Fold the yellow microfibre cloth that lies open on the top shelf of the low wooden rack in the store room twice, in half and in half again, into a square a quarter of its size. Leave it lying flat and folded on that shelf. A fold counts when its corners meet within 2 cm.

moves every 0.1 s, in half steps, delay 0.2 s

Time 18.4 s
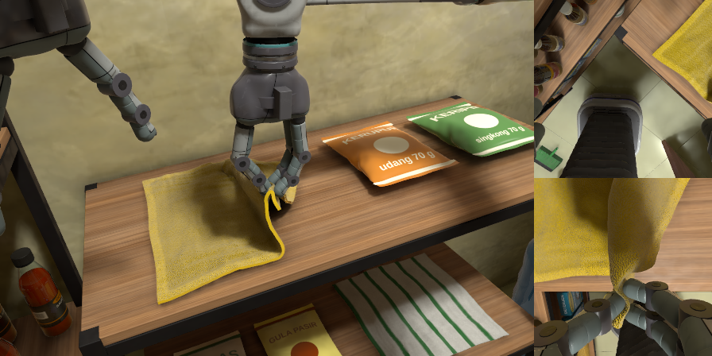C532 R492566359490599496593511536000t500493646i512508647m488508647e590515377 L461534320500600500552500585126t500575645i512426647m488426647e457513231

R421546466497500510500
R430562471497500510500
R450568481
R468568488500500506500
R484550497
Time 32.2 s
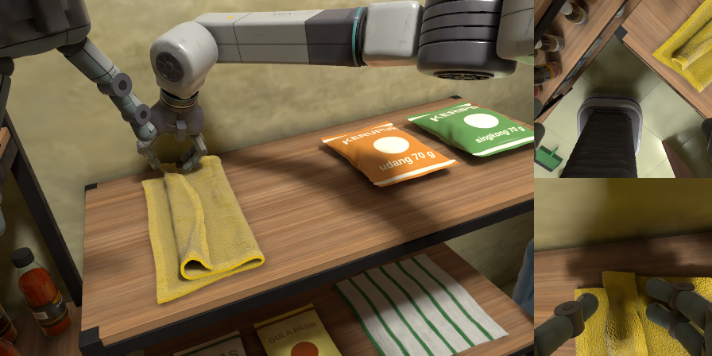C532 R449587418467589531591521535043t500469646i512529647m488529647e556526366 L461534320500600500552500585126t500575645i512426647m488426647e457513231

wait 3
R501472498
R501430498
R501418498
R502452494
hold
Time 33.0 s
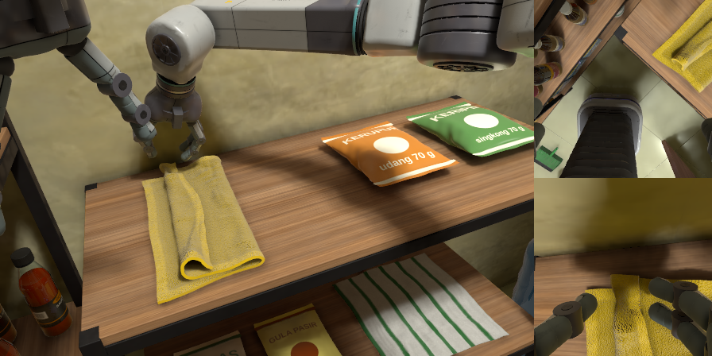C532 R449577419467589531591521535042t500470645i512529647m488529647e557522367 L461534320500600500552500585126t500575645i512426647m488426647e457513231

hold
hold
R500494494
R497488479497498500500
R491480452496498502500
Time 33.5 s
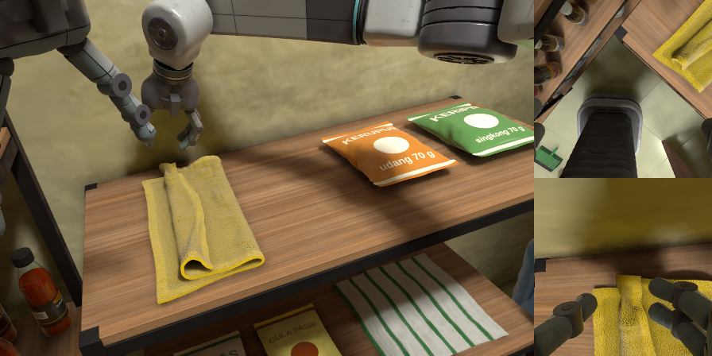C532 R449576418467589531591521535042t500470645i512529647m488529647e557522368 L461534320500600500552500585126t500575645i512426647m488426647e457513231

R487474420490496502500e502486504
R490478389486494501500e508476509
R504484364480494496500e512472510
R525500342474494491500e516474512
R548514340471494485500e518476513
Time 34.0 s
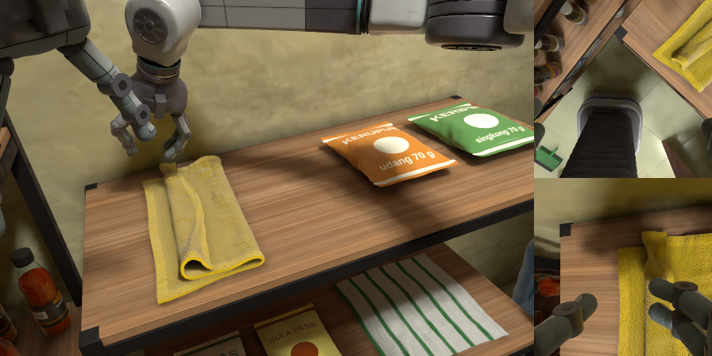C532 R447572395466592521590525536042t500470645i512529647m488529647e560518370 L461534320500600500552500585126t500575645i512426647m488426647e457513231

R565526348473496479500e519478511
R575530367476498476500e515482507
R573526391477500478500e513486506
R557518425483500483500e507490504
R534510458491500489500
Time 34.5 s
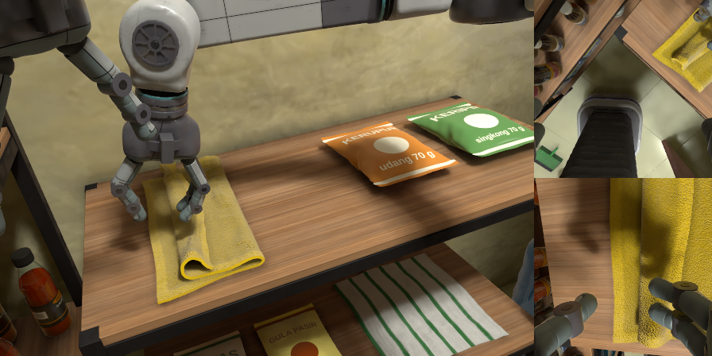C532 R463578359481598499593518533042t500470645i512529647m488529647e566512373 L461534320500600500552500585126t500575645i512426647m488426647e457513231

R512500484
hold
R501496498
hold
hold
R501508498t500501500i500499500m500499500
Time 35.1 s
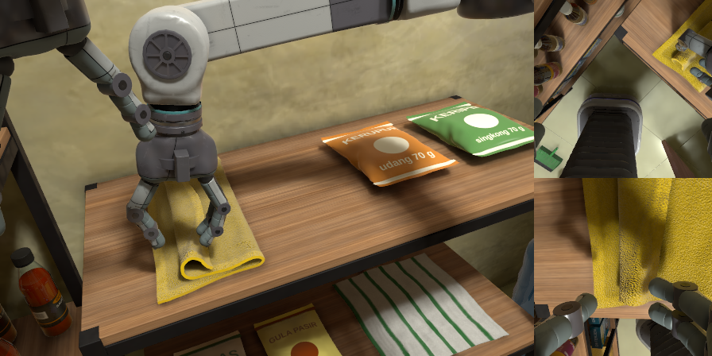C532 R467580354486599495593515532042t500470645i512529647m488529647e567511374 L461534320500600500552500585126t500575645i512426647m488426647e457513231

R503520497t500503500i500497500m500498500
R504536498t500501500i500499500m500499500
R503542500
R503534500
R503520497500500500500
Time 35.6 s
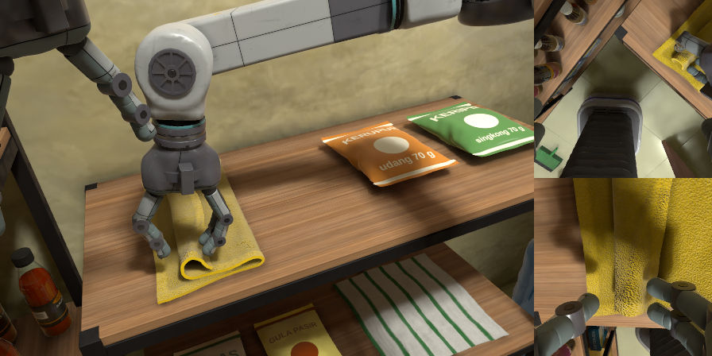C532 R467587354486599495593515532039t500471645i512528647m488528647e567514373 L461534320500600500552500585126t500575645i512426647m488426647e457513231

R501506496
hold
hold
Rt500502500i500497500m500497500
R501498498t500505500i500495500m500495500
Ri500495500m500495500
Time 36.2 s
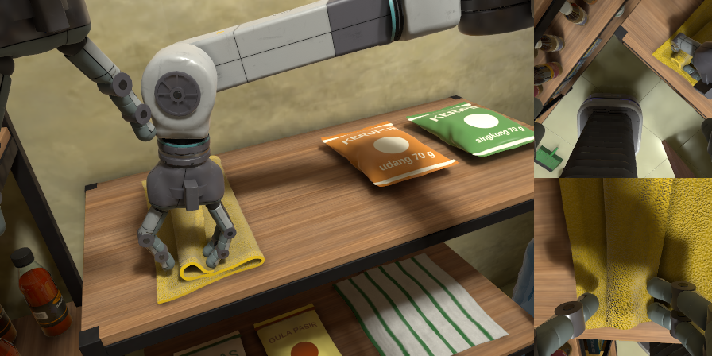C532 R468590354486599495593515532039t500471645i512527647m488527647e567515373 L461534320500600500552500585126t500575645i512426647m488426647e457513231

Rt500505500i500495500m500495500
Rt500504500i500495500m500495500
Rt500504500i500495500m500495500
Rt500504500i500495500m500495500
Rt500504500i500495500m500495500
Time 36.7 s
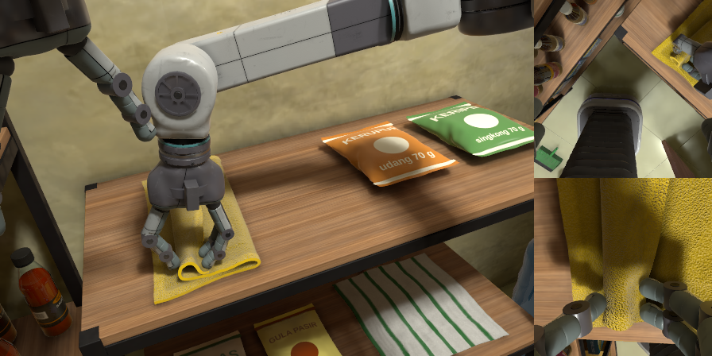C532 R468590354486599495593515532024t500479645i512520647m488520646e567515373 L461534320500600500552500585126t500575645i512426647m488426647e457513231

Rt500504500i500495500m500495500
Rt500504500i500495500m500495500
Rt500504500i500495500m500495500
Rt500504500i500495500m500495500
Rt500504500i500495500m500495500
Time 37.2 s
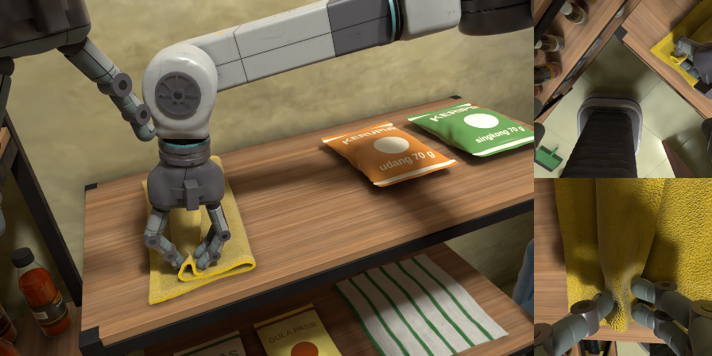C532 R468590354486599495593515532011t500485645i512513647m488513647e567515373 L461534320500600500552500585126t500575645i512426647m488426647e457513231

Rt500504500i500495500m500495500
Rt500505500i500494500m500495500
Rt500505500i500494500m500494500
Rt500506500i500494500m500494500
Rt500502499i500492499m500493499
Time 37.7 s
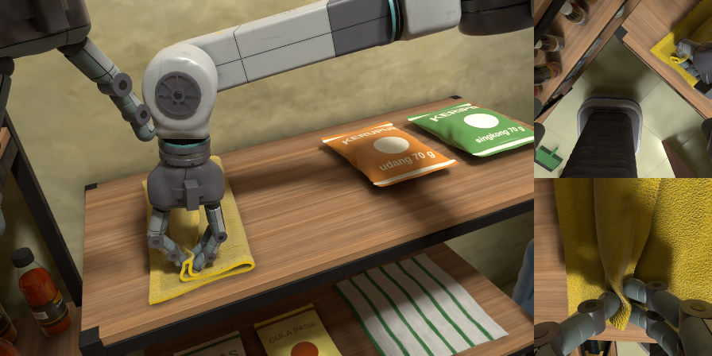C532 R468590354486599495593515532002t500489646i512508648m488508648e567515373 L461534320500600500552500585126t500575645i512426647m488426647e457513231

Rt500508497i500493497m500493497
Rt500517492i500486493m500486493
Rt500525487i500481490m500481490
Rt500527485i500480489m500480489
Rt500526486
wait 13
R503488500
R507474504
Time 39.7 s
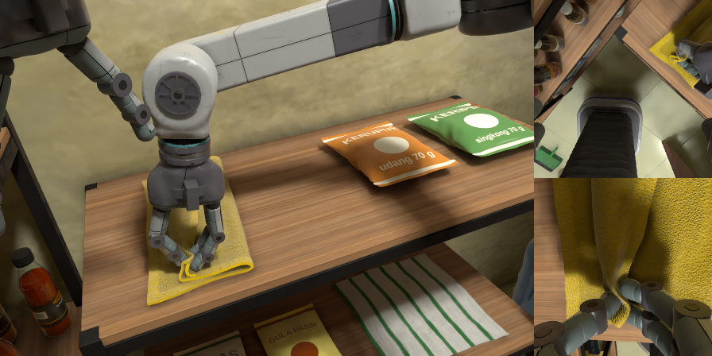C532 R468590354486599495593515532000t500490646i512505648m488505647e567515373 L461534320500600500552500585126t500575645i512426647m488426647e457513231

R516452512
R526434519
R536430526
R542434528
R548442530
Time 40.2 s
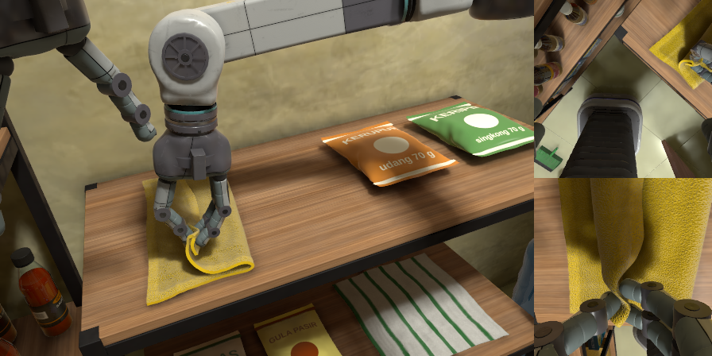C532 R473578359486599495593515532000t500490646i512505648m488505647e574511375 L461534320500600500552500585126t500575645i512426647m488426647e457513231

R552450532
R555462529
R553472524
R539484515
R525490508
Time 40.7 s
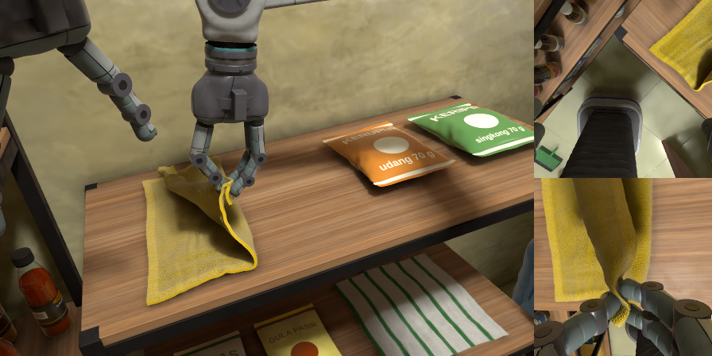C532 R486567367486599495593515532000t500490646i512505648m488505647e588507378 L461534320500600500552500585126t500575645i512426647m488426647e457513231

R511496502
hold
hold
hold
hold
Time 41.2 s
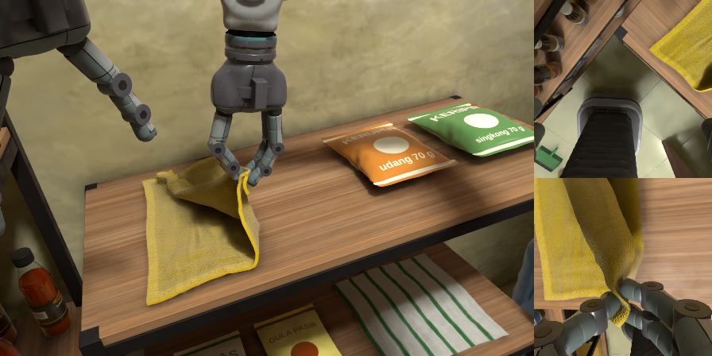C532 R489566368486599495593515532000t500490646i512505648m488505647e591507378 L461534320500600500552500585126t500575645i512426647m488426647e457513231

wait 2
R494502495
R485508490e477498499
R470522482
R457532479
R454544474
R455544472
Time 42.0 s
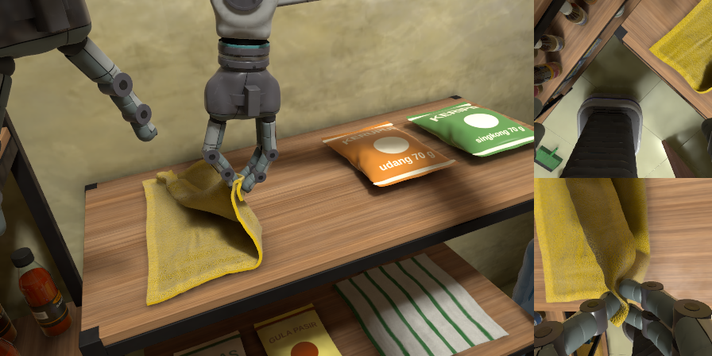C532 R485570366486599495593515532000t500490646i512505648m488505647e585507378 L461534320500600500552500585126t500575645i512426647m488426647e457513231

R459544470
R464544469
R468538467
R474532469
R483522477
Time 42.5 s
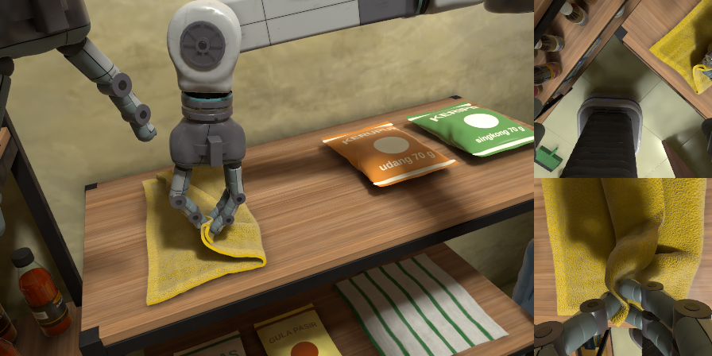C532 R473582359486599495594515532000t500490646i512505648m488505647e573512375 L461534320500600500552500585126t500575645i512426647m488426647e457513231

R490514484
hold
hold
hold
hold
